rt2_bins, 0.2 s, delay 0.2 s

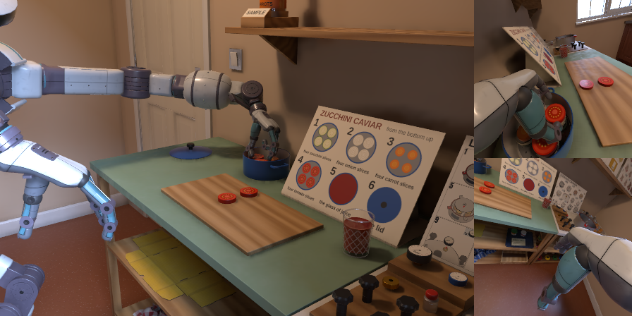R 491 -490 186, 0 0 -100, 100 0 0, 119, tips 21 -14 152, 30 130 154, 6 130 155. L 933 221 75, -23 -33 -91, -64 76 -12, 40, tips 21 -16 147, 22 -100 149, 9 -54 93. Base. Camera 731 -1199 543, 8 95 -32, 100 -9 0

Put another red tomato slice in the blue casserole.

0 128 128 128 128 128 128 0 128 128 128 128 128 128 128 128 128 122 115 142 135 126 138 167 128 128 128 128 128 128 128 128 128 128 128 128
